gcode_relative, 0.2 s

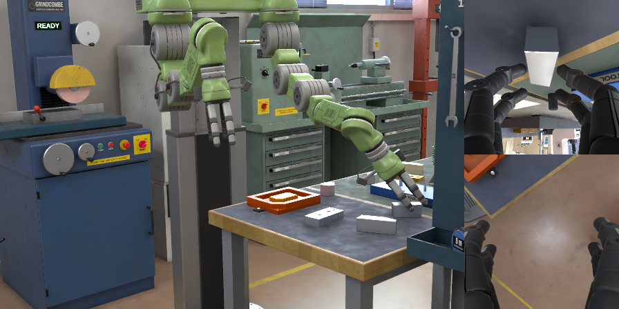R 542 -251 232, 9 6 -99, 94 -34 7, 126, tips 18 -74 147, 18 74 147, -18 74 147, -18 -74 147. L 719 218 45, 28 51 -81, -87 48 0, 37, tips 18 26 147, 18 -27 147, -18 -27 147, -18 27 147. Base. Camera 1880 -886 476, -88 44 -19, 45 89 -3

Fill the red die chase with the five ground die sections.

T2 G91 G1 X0.2 Y-0.9 Z-2.6 A0.0 B0.0 C0.0 S11.6
T2 M100 (thumb) 0.0 -7.4 0.0
T2 M100 (index) 0.0 6.8 0.0
T2 M100 (middle) 0.0 6.8 0.0
T2 M100 (ring) 0.0 -6.8 0.0
